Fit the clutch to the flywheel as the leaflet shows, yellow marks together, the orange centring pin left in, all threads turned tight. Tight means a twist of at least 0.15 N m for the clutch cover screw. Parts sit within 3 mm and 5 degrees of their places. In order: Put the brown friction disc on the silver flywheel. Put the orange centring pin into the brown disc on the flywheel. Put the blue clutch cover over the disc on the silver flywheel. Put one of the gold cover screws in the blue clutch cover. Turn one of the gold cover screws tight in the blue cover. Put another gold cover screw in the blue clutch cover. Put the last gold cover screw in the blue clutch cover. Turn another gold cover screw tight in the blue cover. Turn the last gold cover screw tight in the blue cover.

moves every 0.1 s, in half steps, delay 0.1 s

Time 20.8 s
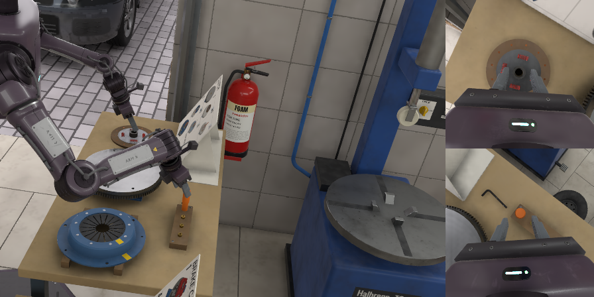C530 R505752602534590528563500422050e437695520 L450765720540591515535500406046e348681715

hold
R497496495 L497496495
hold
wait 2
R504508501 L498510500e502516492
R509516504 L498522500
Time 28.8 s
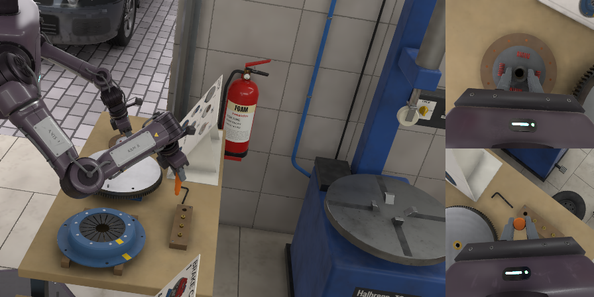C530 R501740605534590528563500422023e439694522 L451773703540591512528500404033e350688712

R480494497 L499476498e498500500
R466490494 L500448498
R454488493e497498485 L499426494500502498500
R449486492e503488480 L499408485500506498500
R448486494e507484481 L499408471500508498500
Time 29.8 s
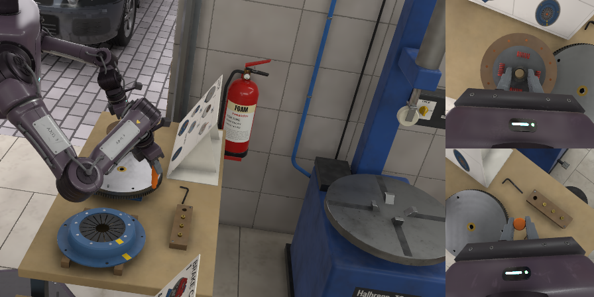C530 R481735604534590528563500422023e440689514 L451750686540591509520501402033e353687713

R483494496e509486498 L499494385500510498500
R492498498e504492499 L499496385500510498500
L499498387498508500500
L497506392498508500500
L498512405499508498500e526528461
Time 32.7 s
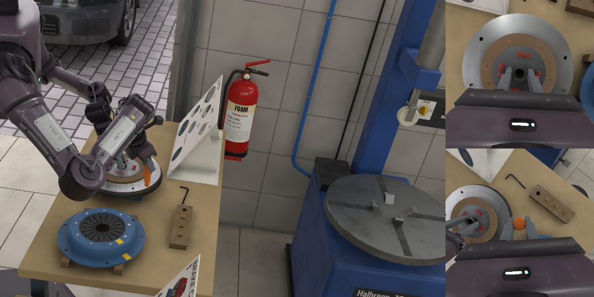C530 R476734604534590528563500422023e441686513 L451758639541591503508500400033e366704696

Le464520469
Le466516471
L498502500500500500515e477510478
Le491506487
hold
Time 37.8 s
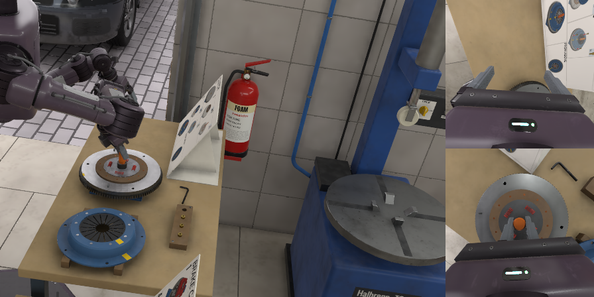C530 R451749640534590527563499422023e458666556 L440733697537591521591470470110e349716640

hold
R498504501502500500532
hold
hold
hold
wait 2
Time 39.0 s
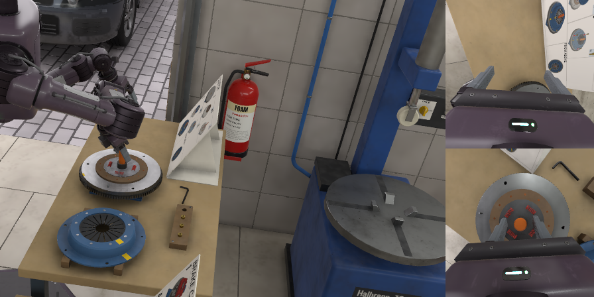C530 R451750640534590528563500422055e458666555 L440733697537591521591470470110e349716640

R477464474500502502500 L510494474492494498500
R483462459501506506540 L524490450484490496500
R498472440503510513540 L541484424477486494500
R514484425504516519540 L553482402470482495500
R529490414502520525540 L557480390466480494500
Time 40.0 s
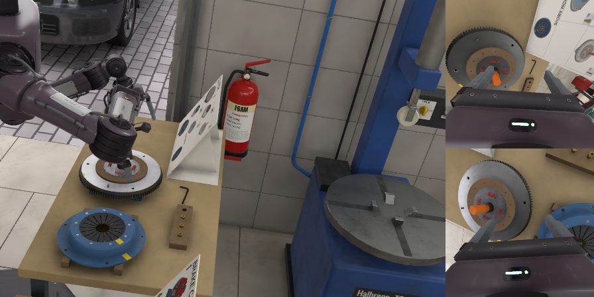C530 R457740606512596525538519410110e457661517 L459727656540591492591461512110e358717640

R533504413496524526500 L484506379478478507500
R535512414495524528500 L480508380478478507500
R533520413495524528500 L480510380477476509500
R533524415494524525500 L476514385477478509500
R533526415492524525500e490492483 L468522394479480509500
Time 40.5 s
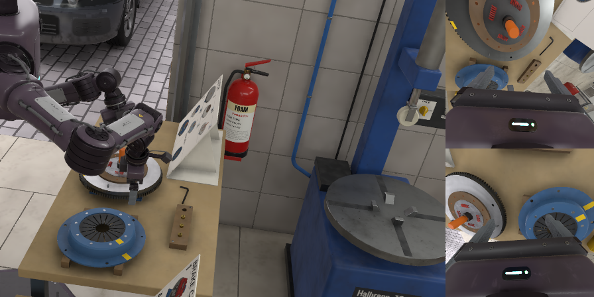C530 R466743582492597522511523403110e447658499 L455728622536591481588473540110e356718649

R533526415491524527500e499492496 L457534407482480508500
R533524415490522526500e507490506 L447548423484482506500
R531526421488522524500e515490516 L435560435486484507500
R528530427488522524500e524490528 L432566440486484507500
R521538439488522524500e531492542 L434566441486484507500
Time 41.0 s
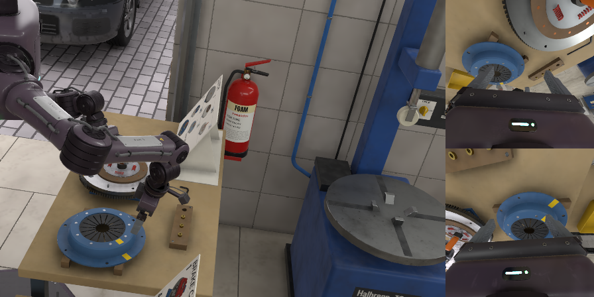C530 R476751557472594518483514402110e447656498 L443740597533590474580488559110e351717658

R514548460489520522500e532506555 L436562443486484507500
R507546481490514516500e530514557 L444552451488488505500
R499532494492508508500e519512540 L461538466493492504500
R498516500495504503500e509504523 L476520482
Re505504512 L487506493498498500500
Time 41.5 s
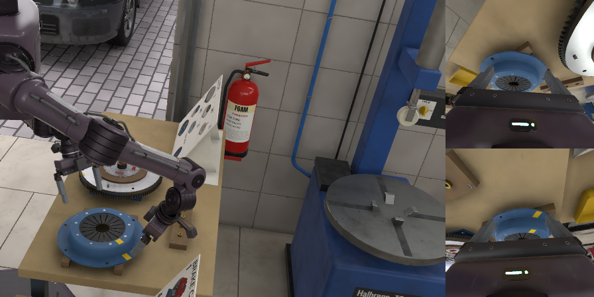C530 R480762548458589516467501406110e454657510 L428756584532589468571499570110e344715660

hold
hold
hold
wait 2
R497498503
L497498503
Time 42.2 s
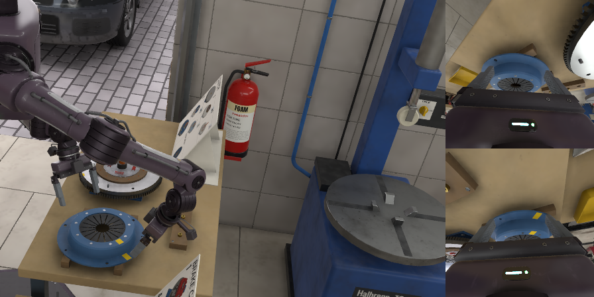C530 R480763547457589515466500406110e454657510 L427757582532589468571500571110e343715661

hold
hold
hold
L498498500e506502501
Le520502519
Le530502536
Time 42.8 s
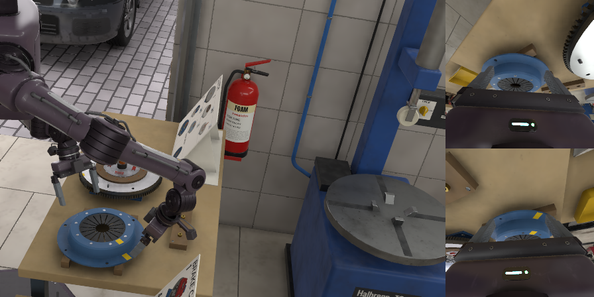C530 R479763548457589515466500406110e454657510 L427757583532589468571500571110e344715661

Le532500537
Le531500532
Le532498528
Le535498525
Le536498521
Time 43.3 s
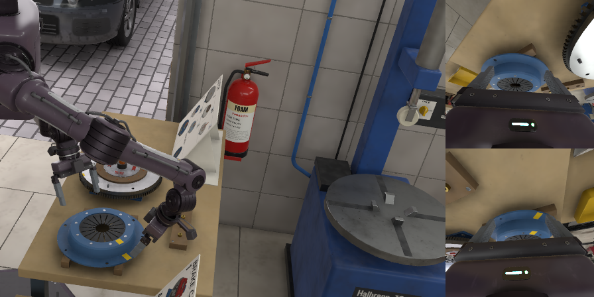C530 R480763548457589515466500406110e454657510 L427757583533589468570499571110e354715672

Le537496519
Le539494516
L496500499e542494514
Le546494513
Le551490512
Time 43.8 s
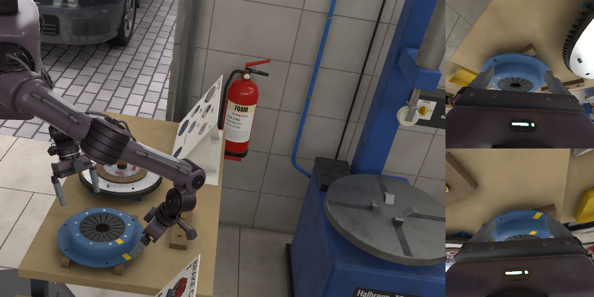C530 R480763548457589515466500406110e454657510 L427757583533589468571499571110e367713679

Le557486512
L496500501500500502500e561482511
Le564478509
Le568474508
Le574468508
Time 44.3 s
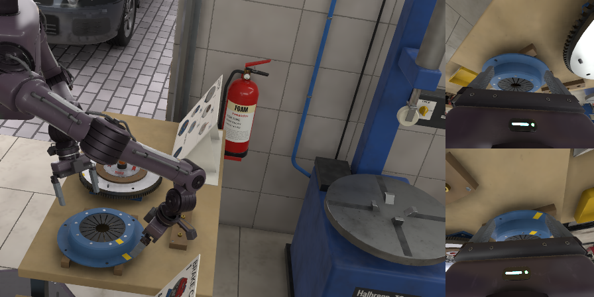C530 R480763548457589515466500406110e454657510 L427757583532589468570500571110e384708684

Le577460504
Le578454502
Le579448498
Le565452495
hold
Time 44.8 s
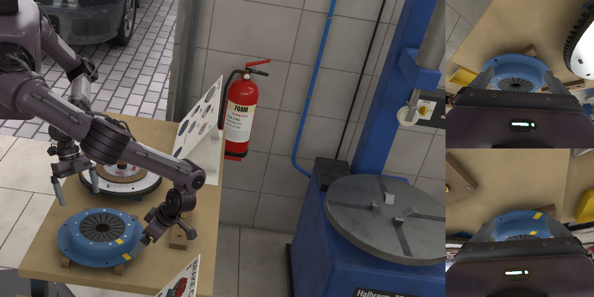C530 R480763548457589515466500406110e454657510 L427757583533589468570500571110e409693684

hold
hold
hold
L490504491500490500500
L479512476501476502500
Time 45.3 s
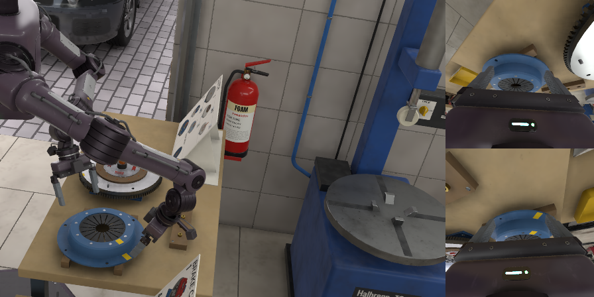C530 R479763548457589515466500406110e454657510 L427757583532589468570500571110e409693684

L466520461501462502500
L460524453500452500500
R496506501 L462528460500456498500
R496516501 L470534470499466498500
R497530503 L485538486499482498500
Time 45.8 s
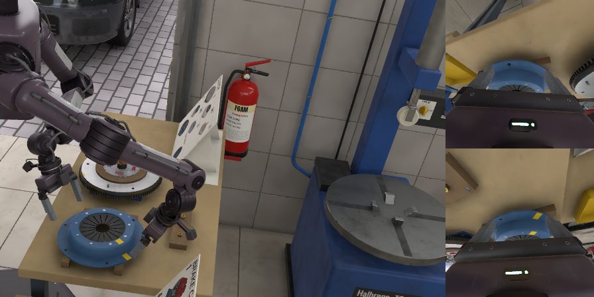C530 R479764548457589516466500406110e454657511 L418763573540590482542500591110e402705668

R497538503 L497540497
R498534501 L500534502
R496526501 L500526502e521488489
R491514502 L502516499
R486504505 L507506496
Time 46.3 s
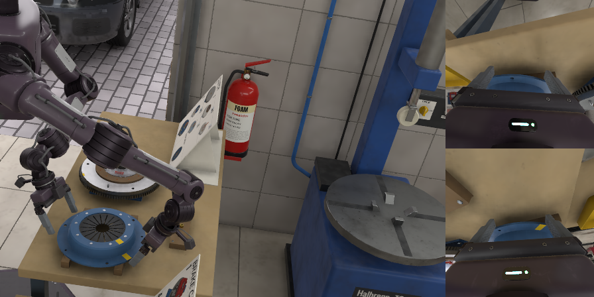C530 R479772548457589515466500406110e455662515 L417773571542589485534500594110e408702663

R484498506 L509500496
R482498506 L513498497
R480498507 L513500497
R475498508 L513498497
R475498510 L513496497
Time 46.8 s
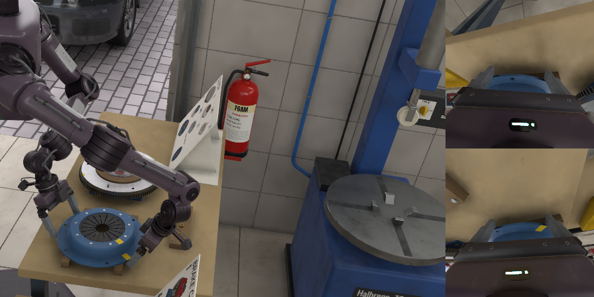C530 R478773548459590515466500406110e454662512 L419774569542590485535500594110e409702662

hold
R473498510
hold
hold
R473494510 L513492497
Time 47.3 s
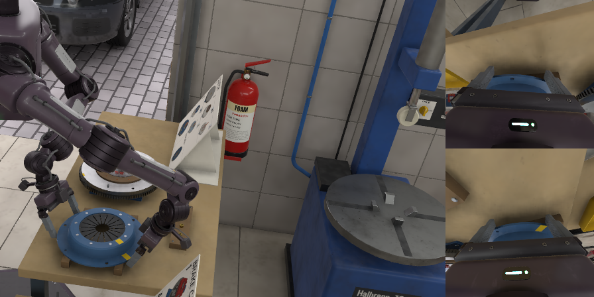C530 R478773548460591514466500406110e453662511 L419774569541590485535500594110e408703662

R473488510502502507500 L515486497
R473478508 L515476497
R475466508502504507500 L517462498497502495500
R474460504502508509500 L520452503498506493500
R472458504502510509500 L521450507496510493500
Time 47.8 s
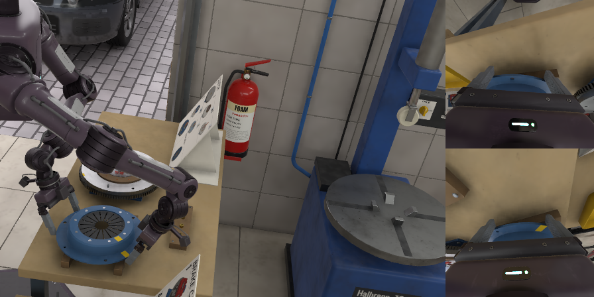C530 R477770547461591515464500407110e452660508 L419771570539591485537500593110e406704663

R471456501502518507500 L523448516496516493500
R467452500502524507500 L527446525498522493500
R463450501504530507500 L533442533498528493500e522466553
R460450505504536507500 L535440541496534493500e532450561
R458450512504538507500 L539440544496536493500e533442570
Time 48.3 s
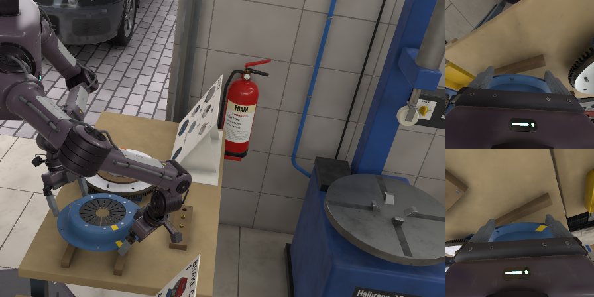C530 R473758544466591525441500419110e443655493 L423759581533591475560500580110e407698678

R456450520504536507500 L540440547496534493500e524438572
R456448530506536508500 L541440551494534492500e515432576
R455450541507536506500 L542442555494534492500
R455452549505536505500 L542442557494534492500
R455452557507536506500 L543442560494534492500
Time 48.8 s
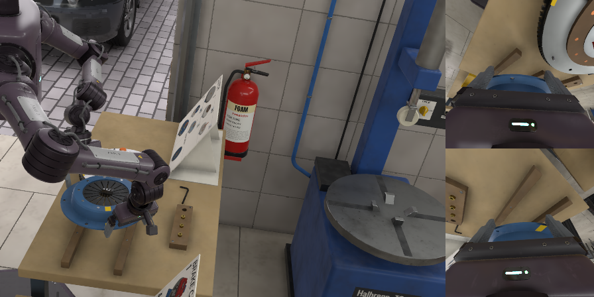C530 R466749547476591535418501443110e431652482 L430750598523591465582501557110e409685696

R455452567507534506500 L543446562494534492500
R455454576507534504500 L542448564492534492500
R455456584507534504500 L544450566492534492500
R458460591509534504500 L543456568492534492500
R458468597510534502500 L543464568492534492500
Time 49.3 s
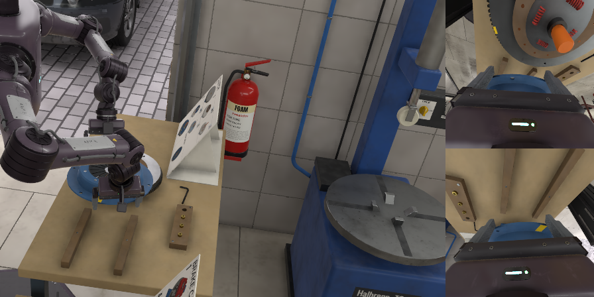C530 R457740561490591540403500475110e422649476 L441740621508591459597502525110e400669713

R457476601510534502500e532508520 L539474567493534494500e488464518
R458478605510534502500 L540478565493536494500
R461480610510534502500 L540484563491536494500
R461484610510534500500 L537488560491534494500
R463484610510534500500 L534488554493534494500
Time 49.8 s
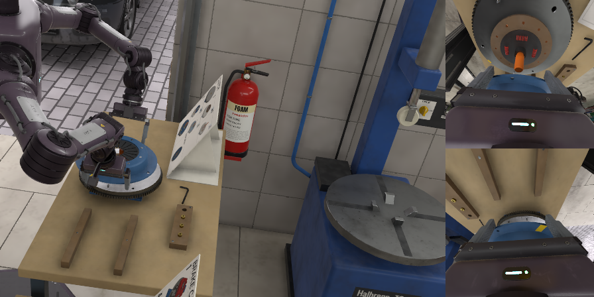C530 R446738583505591541401501510110e430653482 L452738645493590458599503490110e398659717

R464486607510534500500e578538587 L532490545493536496500e537478484
R467488601510534500500 L530494536493536496500e546466478
R473494594510532500500 L526500527493534496500e550468473
R475498587511532498500 L525504516492532498500e554474464
R478504573511530498500 L518512502492530498500e555482460
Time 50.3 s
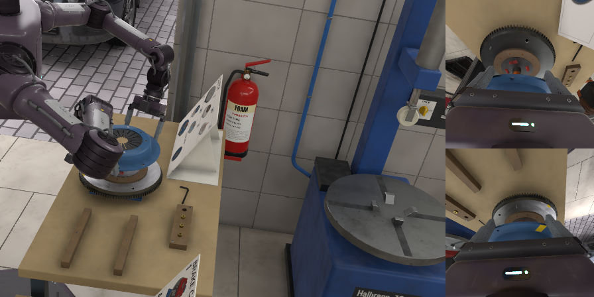C530 R437740605519591536409502542110e450665507 L462739662480590462591502458110e408651713

R482510559511526498500 L514518491492528498500e552488455
R486516548511524498500 L511524480492524498500e550502454
R491522539511520498500 L506528475494522499500
R497524530511514498500 L500532473494516501500
R500522525511510498500 L494532474492510500500
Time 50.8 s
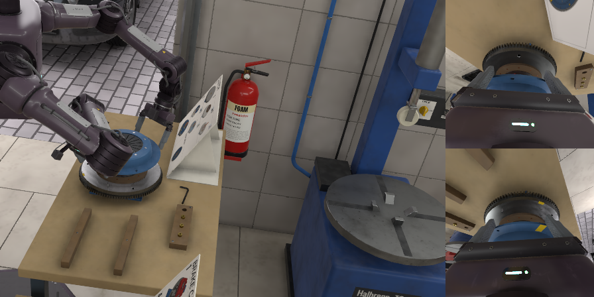C530 R431750615527591532421502561110e453677528 L468748664473591468579502439110e420649701

R505518520 L492530475492506500500
R508516518509504496500e506488493 L489526477
R508508516e507488496 L489518477
R508496516e508486494 L489508479491502502500
R510488517e510486494 L489498477
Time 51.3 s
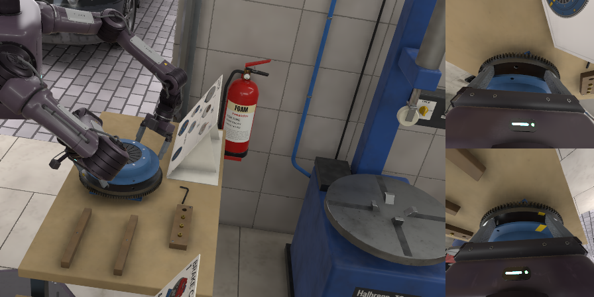C530 R430759615528591531423502564110e451681528 L469758664472590468577501437110e424655696

hold
hold
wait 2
L489492477
R511480515507502498500 L490496475491502502500
R511482513 L492498473489504503500
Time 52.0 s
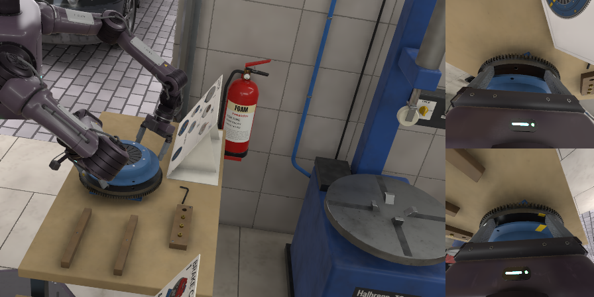C530 R430759615528591531423502564110e451681528 L469759664472590468577501436110e424655695

R512482511507502498500 L492498471
R511486513505502497500 L490500473491502504500
R509488514 L487500476
R510490517 L487500478
R510492517 L487500478
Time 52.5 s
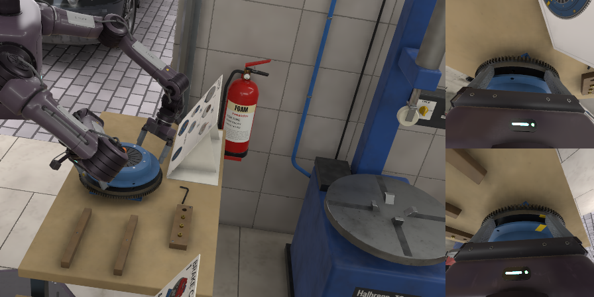C530 R430760615526592529424502565110e451682529 L470761663470589466576501435110e426658691

R511494515 L487502478
R511492515 L487502478
R510492517 L487502478
R511490515 L486504480
R509490513 L490504483
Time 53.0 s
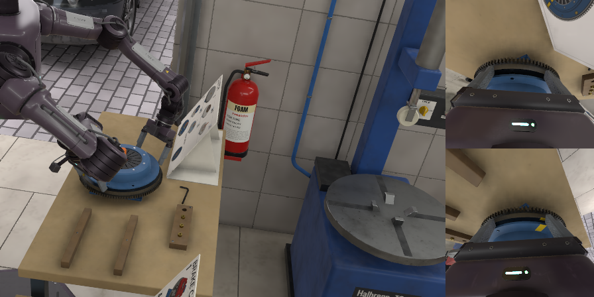C530 R430762615527592529424502565110e451682528 L470762662471589466576500435110e426659690

R506490510 L491504486
R502490507 L495504488
R500490502 L498504493
R498490500 L500504498
R492498490 L503504503
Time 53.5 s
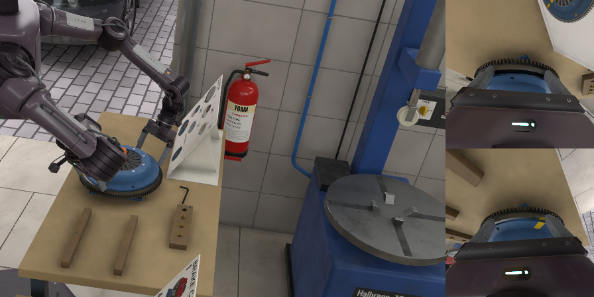C530 R430761615528591531424501565110e451681527 L470763663469588464576500435110e427659688

R489498487 L506504508
R489498487 L508502510499500498500
R492498490 L505498505
R493498494 L499496504
hold
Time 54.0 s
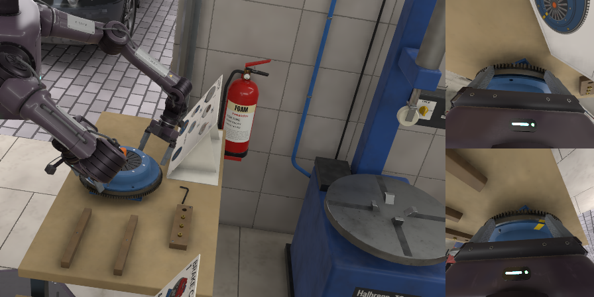C530 R428761612528591532424501565110e451680525 L473764664469588463576499435110e429661684

hold
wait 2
L496498499
R499500498
hold
hold
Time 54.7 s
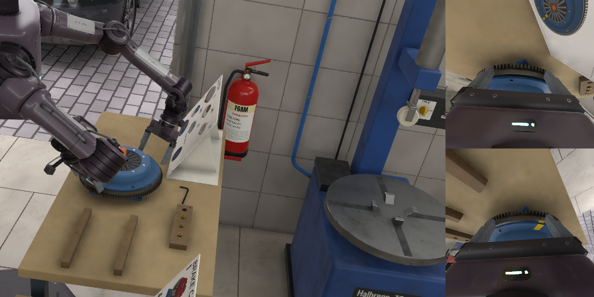C530 R427761612528590532424501565110e451680525 L473764665469588463576499435110e429661684

hold
R499486498500500500460e502496499
R498472500500500500460e500498498
R500454502500500502460e496508501
R501440504e497512512
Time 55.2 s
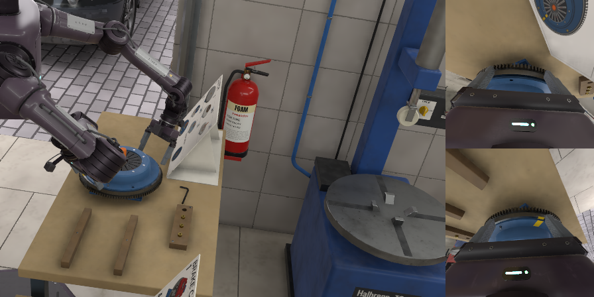C530 R427757612528591532424501565110e451680525 L473764665469588463576499435110e429661684

R513446513
R524460528498502500460
R536476546498502500460
R544490558498500500472
R547498563
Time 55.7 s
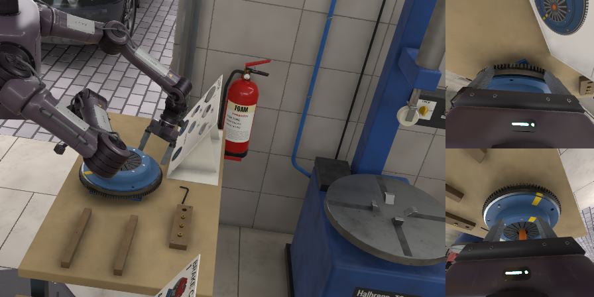C530 R434746620527591531424501565070e452681532 L473764665469588463576499435110e429661684

R547498563
R545500560500500500500
R544504556e507488539
R535506543
R525506531
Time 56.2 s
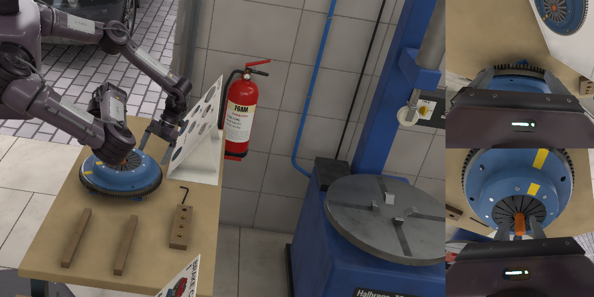C530 R448748637527591530424501565042e454679544 L473764665469588463576499435110e429661684

R513502513
hold
R499498498500500500500
R497498497500500500470
R498498500
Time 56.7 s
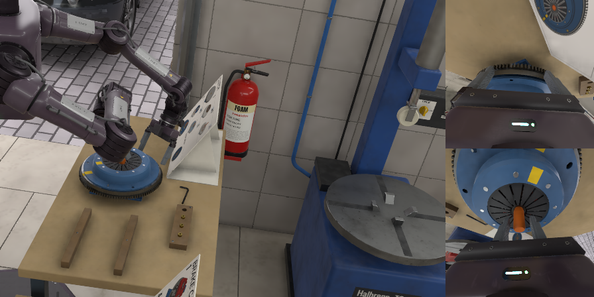C530 R450748640527591530424501565042e454679547 L473763665469588463576499435110e429661684

hold
R499500498
R499500498
hold
hold
hold
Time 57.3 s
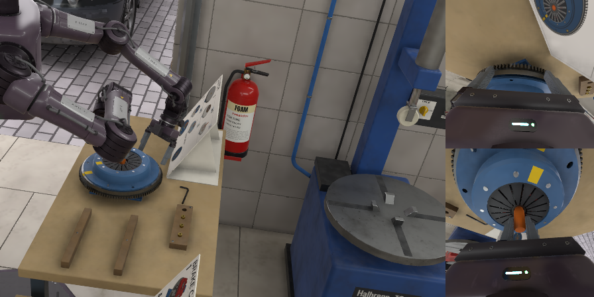C530 R451748640527591530424501565023e454679547 L473764665469588463576499435110e429661684

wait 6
R495498495
R494498492
R489498485
R486500480
R484500480
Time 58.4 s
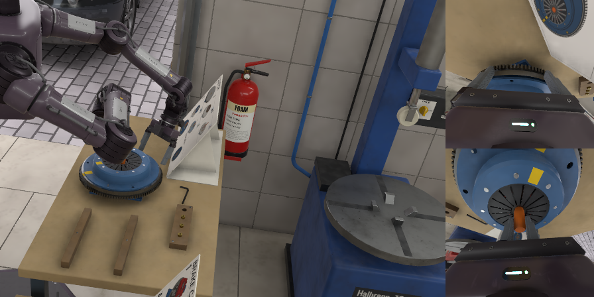C530 R450748639528591532424501565023e454679546 L473764665469588463576499435110e429661685

R484500480
R489502487
R494502492
R498502500
R501502504
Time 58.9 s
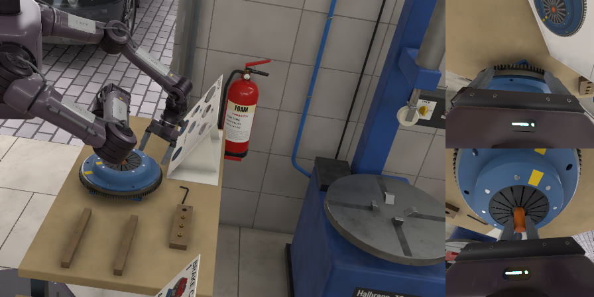C530 R450748639528591531424501565023e454679545 L473763665469588463576499435110e429661685

R501502504
R501500504
hold
hold
R500500502502500499523 L492488506503500497500
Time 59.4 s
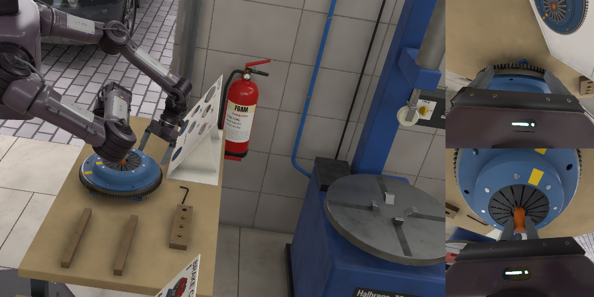C530 R450748639527592529424501565022e454679548 L473763665469588463576499435110e429661684

L487478520508500494500
L479462536513500491500
L473448545518500486500
R500496502 L467442550523496483500
R497488497 L460446548526488479460
